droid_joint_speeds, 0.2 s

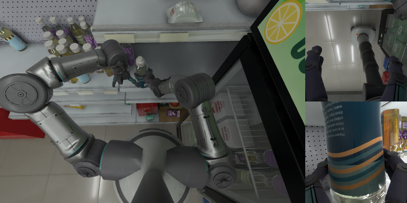R joints 126 -19 24 97 -11 41 -94, 434 93 122, 72 60 -34, -64 77 0, 59, tips 0 -36 96, 8 35 97, -8 35 97. L joints 146 34 52 108 133 79 -36, 297 135 221, 0 0 -100, 0 -100 0, 83, tips 0 50 96, 8 -49 97, -8 -49 97. Torso joints 520. Camera 38 5 684, 39 3 -92, 8 -100 0

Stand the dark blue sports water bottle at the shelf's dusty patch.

[0.09, 0.09, 0.08, 0.06, 0.02, -0.06, -0.08, 0.49, 0.000, 0.027, -0.019, 0.000, -0.017, -0.009, 0.000, -0.018, -0.009, 0.01, 0.01, 0.00, 0.01, 0.00, 0.00, 0.01, 0.00, 0.000, 0.000, 0.000, 0.000, 0.000, 0.000, 0.000, 0.000, 0.000, -0.001]
